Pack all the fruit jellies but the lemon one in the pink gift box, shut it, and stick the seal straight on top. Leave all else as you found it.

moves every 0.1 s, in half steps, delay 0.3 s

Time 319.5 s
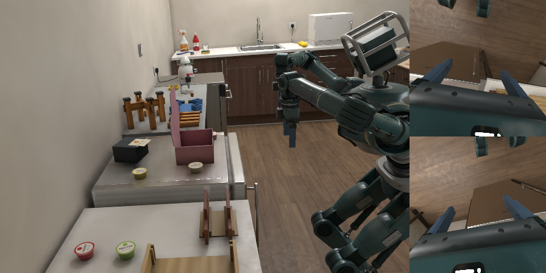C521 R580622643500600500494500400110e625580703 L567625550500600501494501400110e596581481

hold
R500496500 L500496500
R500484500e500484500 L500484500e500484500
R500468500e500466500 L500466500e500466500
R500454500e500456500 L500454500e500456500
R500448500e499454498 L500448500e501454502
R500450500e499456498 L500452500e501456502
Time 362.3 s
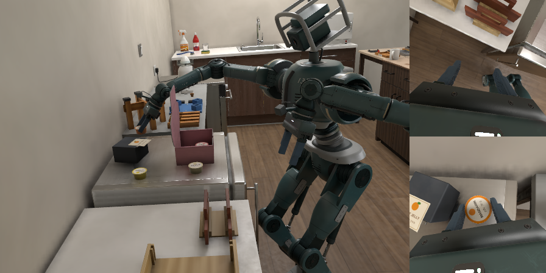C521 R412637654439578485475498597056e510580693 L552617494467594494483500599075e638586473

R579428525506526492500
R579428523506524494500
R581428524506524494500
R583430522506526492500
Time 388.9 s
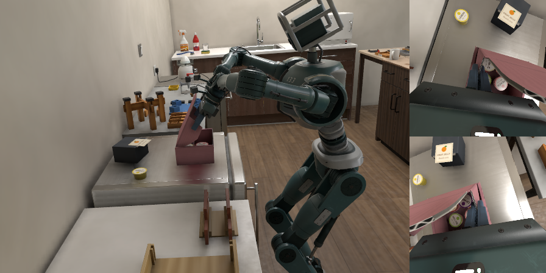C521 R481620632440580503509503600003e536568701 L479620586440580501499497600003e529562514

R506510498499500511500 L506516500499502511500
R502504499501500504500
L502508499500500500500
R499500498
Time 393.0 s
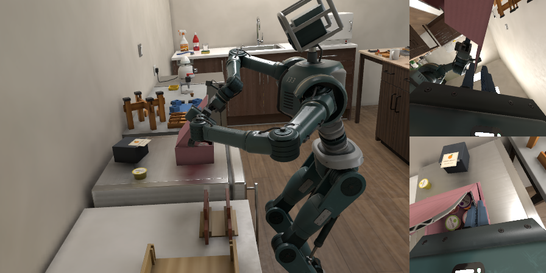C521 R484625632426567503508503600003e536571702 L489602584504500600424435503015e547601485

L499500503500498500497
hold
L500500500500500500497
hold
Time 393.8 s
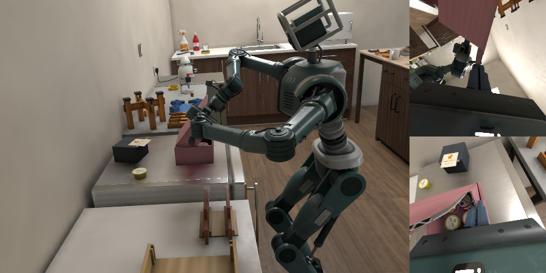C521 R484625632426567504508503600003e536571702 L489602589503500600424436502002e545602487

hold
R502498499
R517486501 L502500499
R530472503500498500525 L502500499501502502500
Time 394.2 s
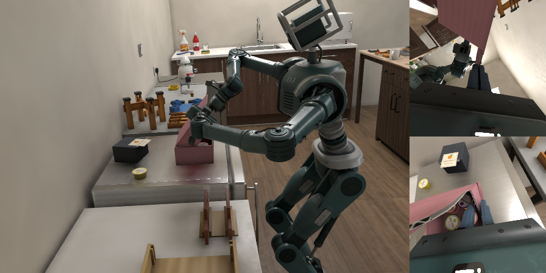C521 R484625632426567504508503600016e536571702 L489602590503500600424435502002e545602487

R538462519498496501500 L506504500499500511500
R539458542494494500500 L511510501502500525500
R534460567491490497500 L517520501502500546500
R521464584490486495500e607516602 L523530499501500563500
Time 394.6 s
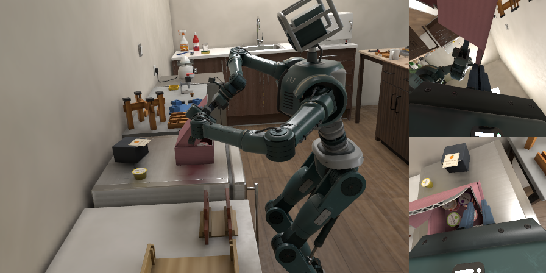C521 R489621632426567503507503600023e537569703 L489602590503500600425434502002e545602487

R494466580485482492500e611524590 L523534499502500573500
R467466567482480489500 L519538500504500578500
R435468540479480488500 L515538500504500578500
R411474510479480488500 L508538499504500577500
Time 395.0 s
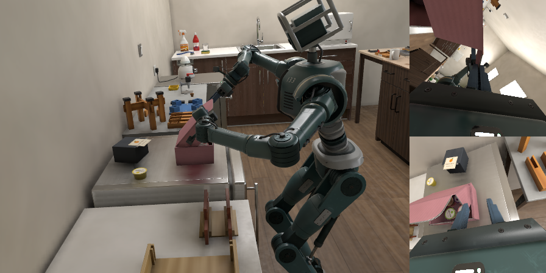C521 R495612648428569491498511599041e554570721 L494607589503500600455411501002e548606486

R400482488481480487500 L504536499503500575500e508524504
R400488478483482487500 L500536500503498575500
R407502465483484480500 L498532501503498575500
R413518452481486475500 L494532500503498575500
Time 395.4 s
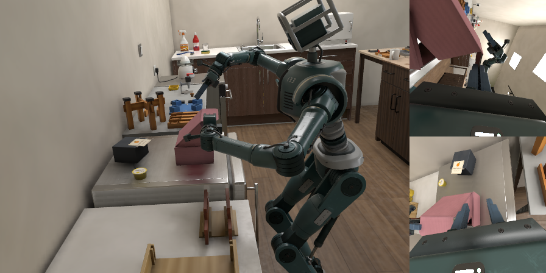C521 R479605655438572469485528595041e564574728 L497615589504500600512401499002e552613486

R432538440481488468500 L490530501503500575500
R455556431482488464500 L490526501504498570500
R475570424483490461500 L492520501503498554500
R490578423485494461500 L494510500503500535500
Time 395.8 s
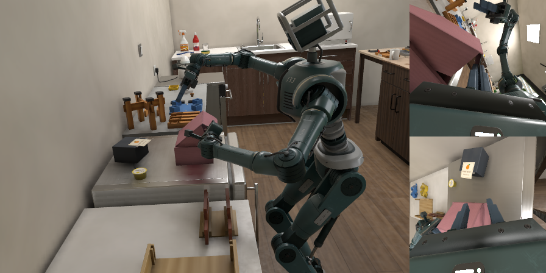C521 R459607647455575452481545587041e547575717 L496622589504500600564423498002e553619488

R497578425486494463500 L500502500501500504500
R498576429486494463500 L506494500501500477500
R500570441490496468500 L513488500498500454500
R502564455493498477500 L515484500497500440500
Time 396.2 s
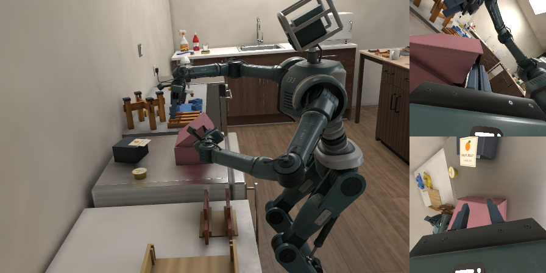C521 R454623630482577440491560580041e532583700 L495625589504500600586449497002e553625490

R505556475496498487500 L515480500497502434500
R506548492 L512478498498502435500
R504532499 L508482499498502448500
R503520501 L506486500498500463514e498478492
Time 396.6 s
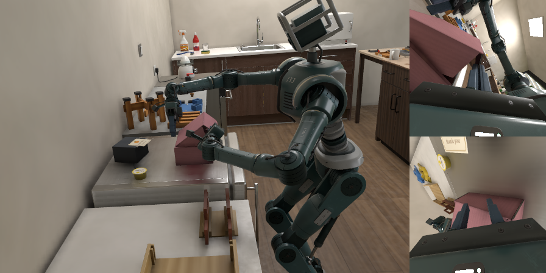C521 R454638618501574433502567574041e525593682 L497623589503500600560420498002e554621488

L504494499500500479500
hold
L500500500
L499500498
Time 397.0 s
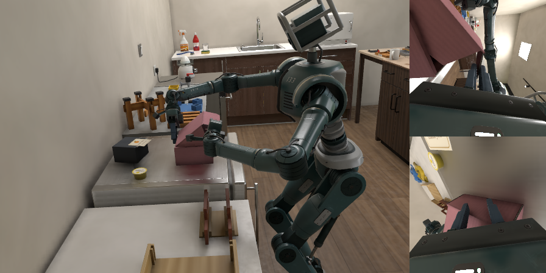C521 R455644617501574433502567574041e524597681 L499619589503500600528404499012e554616486

L498500482
L501498464499502503540
L517484467485504513540
L534470483473506526540
L552452506460510538540
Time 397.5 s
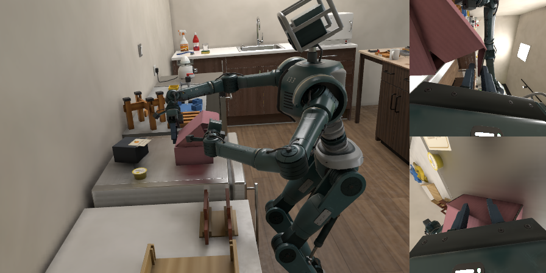C521 R455644618501574433502567574041e524597681 L499619588503500600527404499016e554615485

L560444523451512545534
L552440530449514550500
L538442532449518550500
L511444541451522551500
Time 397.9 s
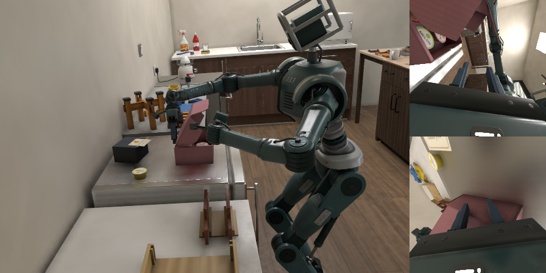C521 R455644618501574433502567574041e524597681 L506612584506520598545412515045e558606480

L484446547451526551500
L456458552450530546500
L439472553448534540500e411420615
L430486550444534535500e429416626
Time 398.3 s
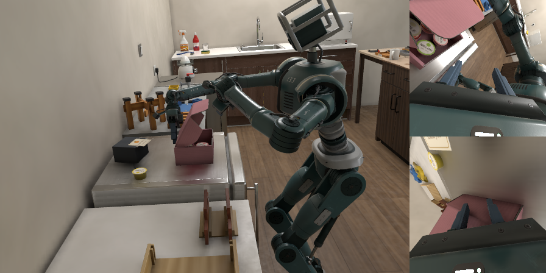C521 R455644618501574433502567574041e524597681 L514599592503558582577446535070e547592485

L426498545442534529500
L423508542438534524500
L426514537440530522500
L438512528449524517500
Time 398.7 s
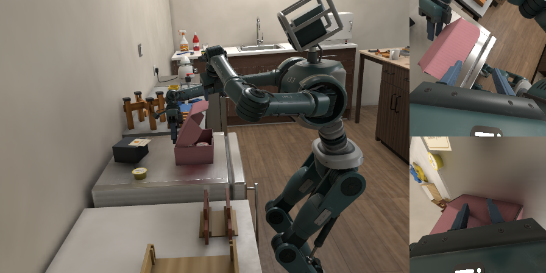C521 R455644618501574433502567574041e524597681 L501592603497586552596487526070e527574510

L454508519462518512500
L470506512478512509500
L483504507489506504500
L492502502496504501500
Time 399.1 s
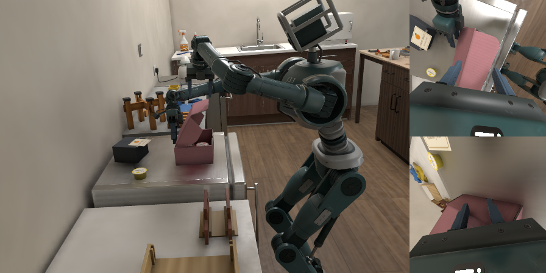C521 R455644618501574433502567574041e524597681 L486594611490599511599510504070e521562540

hold
hold
hold
R504500501500502500500 L504520501
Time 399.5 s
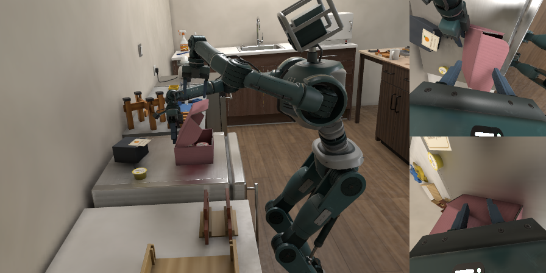C521 R455644618501574433502567574041e524597681 L482594613486599500599514496070e522560549

R509500503500504500500 L509538501
R509502501 L517546501500502500500
R504502501 L523548501
L529550499
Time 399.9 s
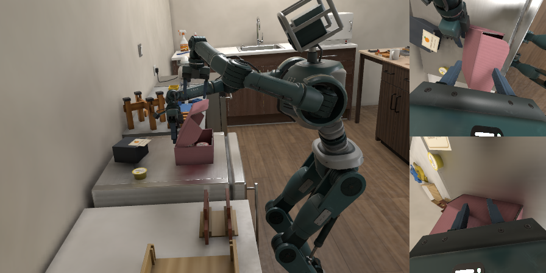C521 R456644618501574433503567574041e525597682 L482596613486599501599514496070e521561548

L529546499501500502500
L528546497500500506500
L527548498501500510500
L523548499501500516500
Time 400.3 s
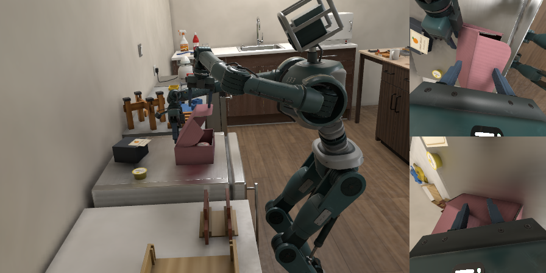C521 R457645618500574433504567574041e525597684 L487607613486599501599514495070e520566543

L516546499499500523500
L508542498499500530500
L497538499501500529500
L479530500501500516500
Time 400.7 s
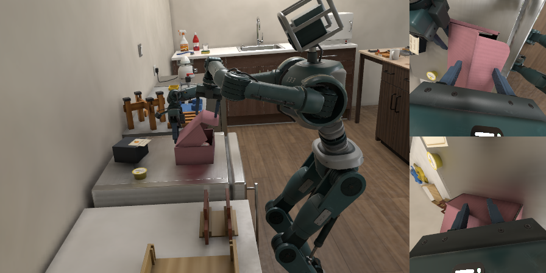C521 R457645618500574433504567574041e525597684 L493617613477597502597523495070e519569539

L463522502500500500500
L456516501499500484500
L463514502498500475500
L480522502500500479500
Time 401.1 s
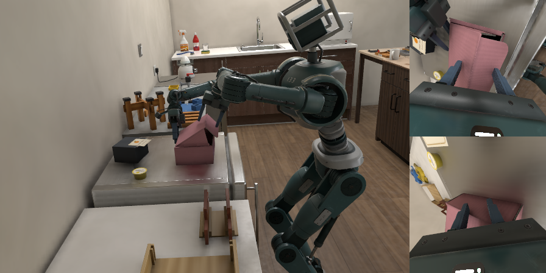C521 R457644618500574433504567574041e525597684 L492625613460592502591540496070e519571537

L498530501500500487500
L506526500499500492500
L508522499499500490515
L510518499500500487500
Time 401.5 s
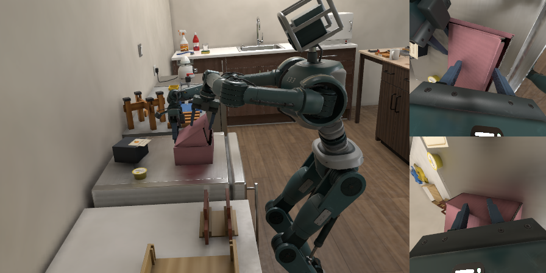C521 R457644618500574433504567574041e525597684 L485629613474596501596526495070e518575540

L516518499500500487529
L521518500499500492500
L523518499498500494500
L515520500499500498500
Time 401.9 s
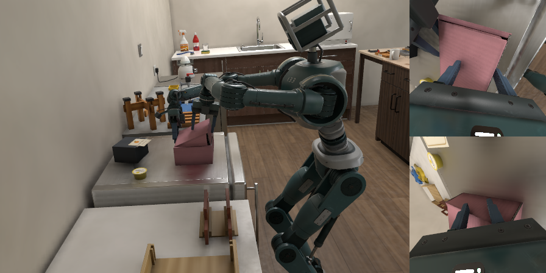C521 R457644618500574433504567574041e525597684 L487633613480598501598520495079e517577540

L510522499500500500500
L506522500501500502500
L504522501501500502500
L504522501
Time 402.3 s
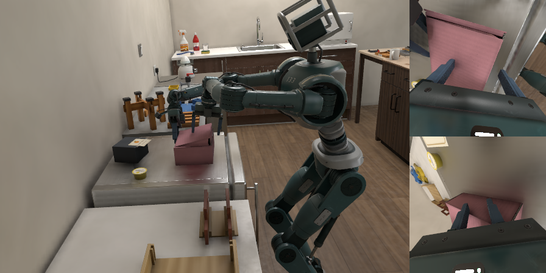C521 R457645618500574433504567574041e525597684 L491636613482598501598518496100e517579540

L504520499
L502512499
hold
hold
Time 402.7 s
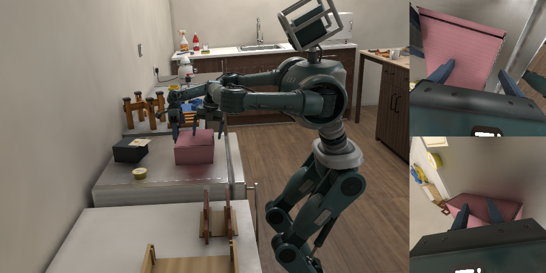C521 R457644618500574433504567574041e525597684 L491641613480598501598520496100e517581539

hold
hold
R489484504502500499500 L504490499e501486504
R480464511506502500474 L502468499499502496460
R486448536522506503500 L488440495500502500460
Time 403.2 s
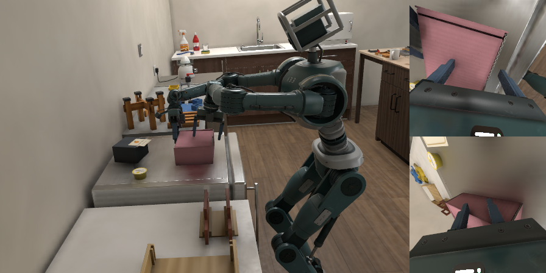C521 R457644618500574433503567574041e525597684 L491641613479598501598521496100e517581539

R496440566537510505500 L472424490502500506460
R507448586538508509500e522426548 L445436480502502512460
R517462593533506512500 L420456473502506520465
R536478593524502509500 L403480472504510532500
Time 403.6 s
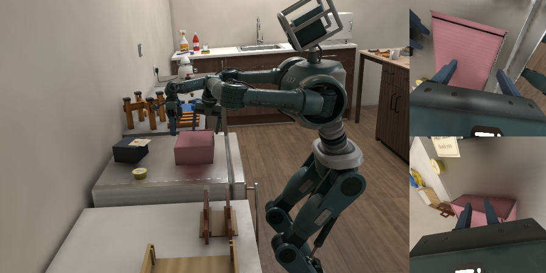C521 R454636624497582442505558582024e525591683 L489632612479598501598521495085e517577539

R555490585516498503500 L398500476505514541500
R570496574513498496500 L396512479507516540500
R578498561515500489500 L398518484508516537500
R567498544515500487500 L399520486506514532500
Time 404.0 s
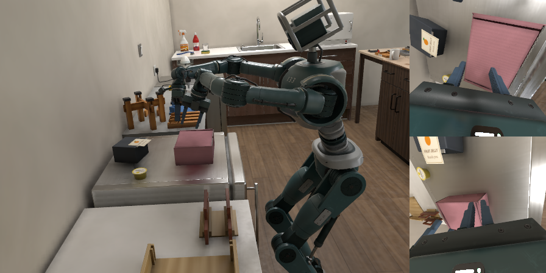C521 R460628644489592462505539592015e531578697 L471624606461592505591539490049e519573534

R547500527509500489500 L400520488504512526500
R523502514504498492500 L402520490505512522500
L407520492504512518500
L425516495504508513500
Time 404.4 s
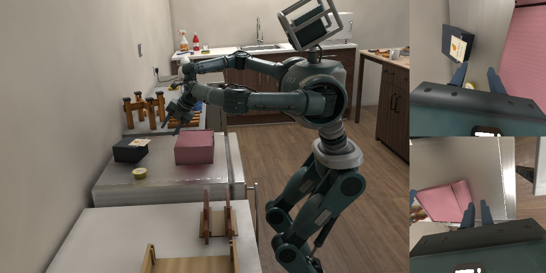C521 R475627656495596472507529596015e541575710 L448627602440579514577562483046e519579530

L447510498503506510500
L468506498
L484504501501502502500
hold
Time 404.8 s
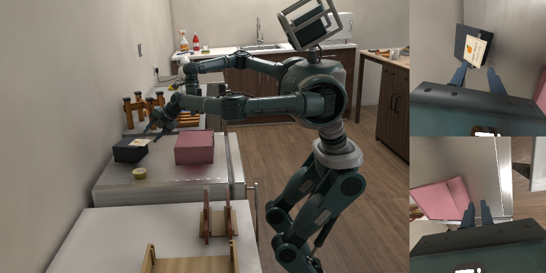C521 R477628657498596472507528596015e542575712 L430631600433571521568571480046e517585533

L498502501501500502500
hold
hold
L491512497500498500500
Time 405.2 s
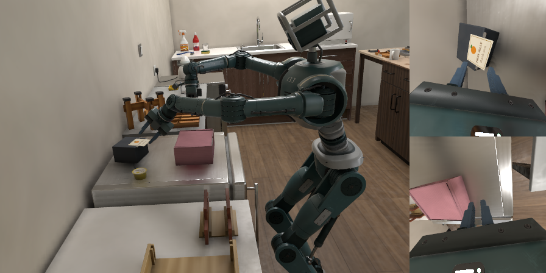C521 R477628657498596472507528596015e542575711 L426632600432570522566572479046e517587535

L480522496
R500500500 L477526501
L478522505
L487512504
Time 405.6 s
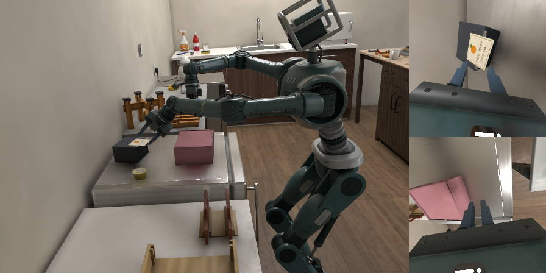C521 R477627657498596472507528596015e542575711 L425634600431569521566572479046e517588536

L496504501
hold
L500500500500498500460
L500500500500498500460
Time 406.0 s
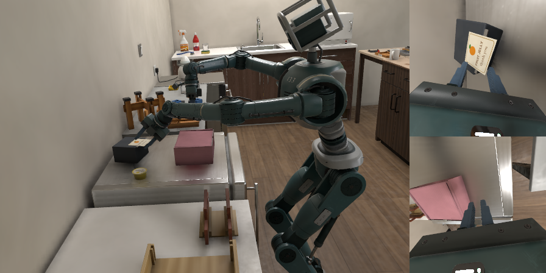C521 R477627657498596472507528596015e542575711 L421638600431569521566572479046e516591541

L500500500500500500460
L500500500500500500465
hold
hold
